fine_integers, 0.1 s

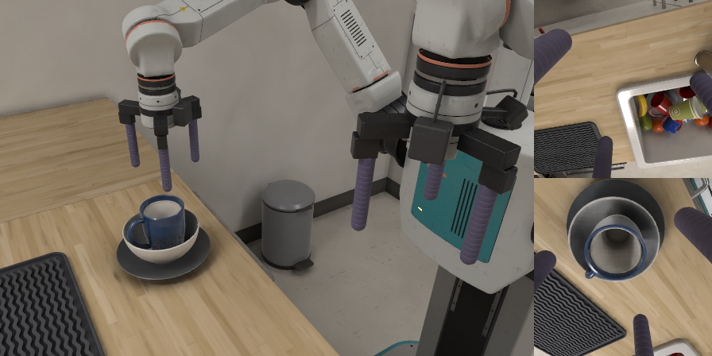R 573 -324 196, 0 0 -100, -99 -17 0, 116. L 462 172 342, 0 0 -100, 0 100 0, 116. Camera 831 442 652, -46 -72 -52, -85 53 1
57314,-32416,19648,24042,-20221,91,11600,46189,17244,34217,21,-31394,-2,11600

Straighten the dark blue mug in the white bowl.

54407,-33690,21685,24008,-20192,30,11600,46133,17170,34255,24,-31403,4,11600
